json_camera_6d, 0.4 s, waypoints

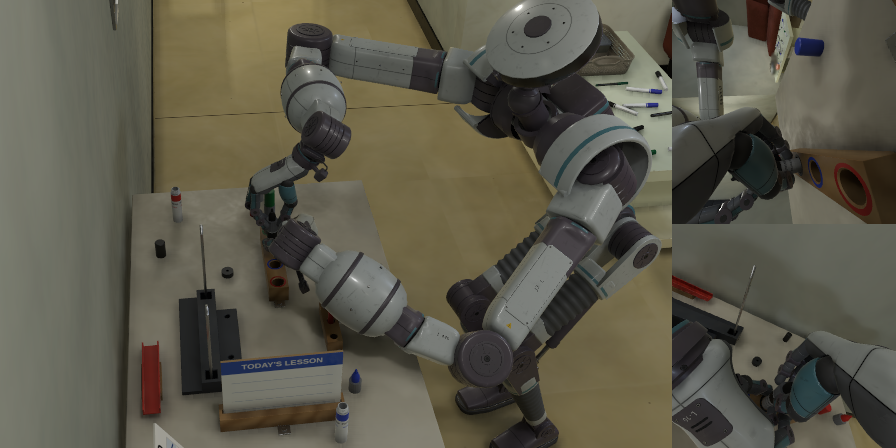R -145 -9 2035, -3 80 60, -100 -7 4, 15, tips 22 39 153, 34 73 154, 8 76 154. L -141 33 2065, -64 11 76, -65 45 -61, 17, tips 21 -38 153, 33 -75 154, 9 -76 154. Base. Camera 1384, 4 -78 -62
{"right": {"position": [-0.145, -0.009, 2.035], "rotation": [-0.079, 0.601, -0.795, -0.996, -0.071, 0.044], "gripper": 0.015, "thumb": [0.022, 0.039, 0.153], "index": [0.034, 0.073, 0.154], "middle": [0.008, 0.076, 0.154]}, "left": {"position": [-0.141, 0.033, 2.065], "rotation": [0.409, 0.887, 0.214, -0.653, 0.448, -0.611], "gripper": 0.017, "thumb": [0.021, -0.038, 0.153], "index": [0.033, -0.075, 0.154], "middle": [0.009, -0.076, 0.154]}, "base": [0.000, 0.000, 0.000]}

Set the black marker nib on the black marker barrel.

{"right": {"position": [-0.144, -0.006, 2.037], "rotation": [-0.642, 0.454, -0.617, -0.766, -0.418, 0.489], "gripper": 0.000, "thumb": [0.023, 0.055, 0.148], "index": [0.033, 0.067, 0.152], "middle": [0.008, 0.067, 0.151]}, "left": {"position": [-0.141, 0.033, 2.065], "rotation": [0.409, 0.887, 0.215, -0.652, 0.449, -0.611], "gripper": 0.002, "thumb": [0.022, -0.054, 0.149], "index": [0.033, -0.066, 0.152], "middle": [0.009, -0.067, 0.151]}, "base": [0.000, 0.000, 0.000]}
